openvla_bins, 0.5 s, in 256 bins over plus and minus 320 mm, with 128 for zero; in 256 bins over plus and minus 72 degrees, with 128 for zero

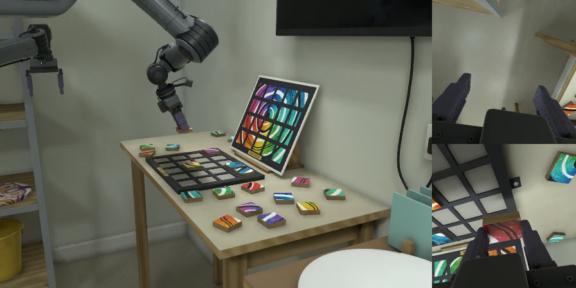R -121 -67 1476, 39 84 37, -32 -25 91, 49. L -632 -194 1517, 1 96 26, 91 -12 40, 94. Base. Camera 1246, -1 -96 -26

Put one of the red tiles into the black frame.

121 127 115 128 119 126 119 128 128 128 128 128 128 255 128 128 128
